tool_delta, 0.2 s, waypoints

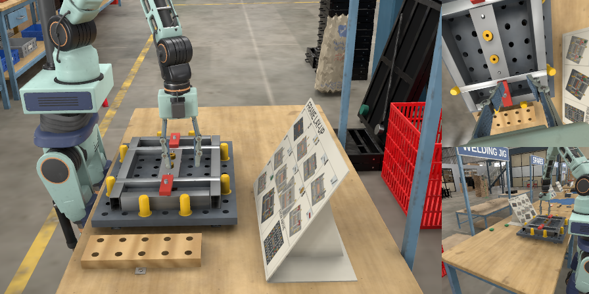R -110 566 1154, 2 100 -5, 100 -2 7, 61. Base. Camera 1523, -1 42 91, 100 2 0

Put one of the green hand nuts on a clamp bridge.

R541543499498495494500 B500500500
